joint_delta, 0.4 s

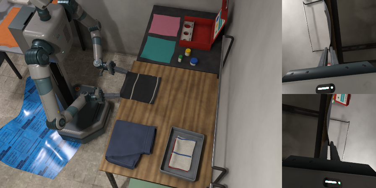R joints 17 37 -87 105 -82 -72 22, 497 -119 811, 98 20 9, -9 0 100, 10. L joints 8 34 -73 105 -86 -61 19, 499 104 810, 97 -21 8, 8 0 -100, 11. Torso joints 760. Base. Camera 923 -1089 2436, -14 53 -84, 97 22 -2

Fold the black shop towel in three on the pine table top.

R499498500491497500507490 L500498499490494500510490
